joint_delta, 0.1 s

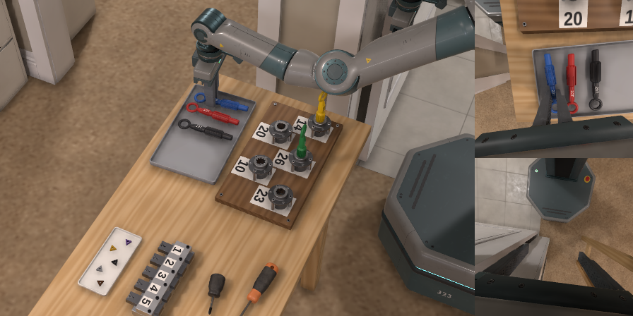R joints 38 15 -73 123 45 -114 90, 362 1 781, 0 0 -100, 0 100 0, 128. L joints 56 28 -37 50 46 -94 13, 747 413 800, 0 0 -100, -12 99 0, 12. Torso joints 741. Camera 78 1678 2353, 26 -56 -78, -90 -43 0

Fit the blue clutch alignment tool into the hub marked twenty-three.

R500500500501500499501500 L486525508580497475538488
